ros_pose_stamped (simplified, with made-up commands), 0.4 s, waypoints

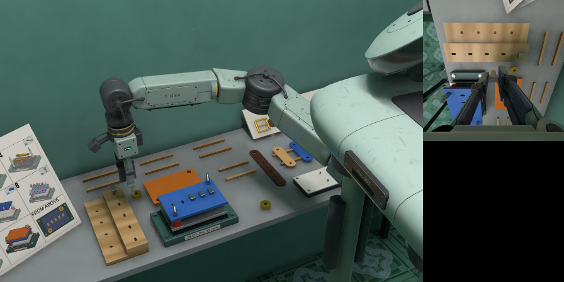R 568 502 916, 1 1 -100, 99 13 1, 19. Base. Camera -557 571 1774, 80 -21 -57, -29 -96 -5
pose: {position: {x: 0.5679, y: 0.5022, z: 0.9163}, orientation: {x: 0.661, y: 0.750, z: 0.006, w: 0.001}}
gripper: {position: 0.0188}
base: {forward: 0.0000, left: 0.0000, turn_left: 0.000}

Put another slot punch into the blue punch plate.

pose: {position: {x: 0.5000, y: 0.3993, z: 0.9375}, orientation: {x: 0.661, y: 0.751, z: 0.000, w: 0.000}}
gripper: {position: 0.0090}
